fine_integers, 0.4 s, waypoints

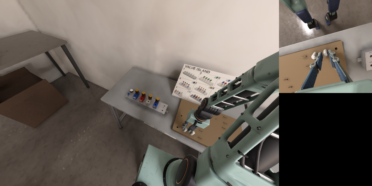R 327 -42 50, 0 0 -100, 9 100 0, 26. Base. Head 24 50. Camera -9 166 694, 59 26 -77, 40 -92 0
32679,-4236,5019,-1363,-31368,29,2602,0,0,0,4130,8742

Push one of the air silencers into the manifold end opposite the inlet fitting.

32679,-4200,3442,-1369,-31393,39,2603,-16,-20,0,4139,8742
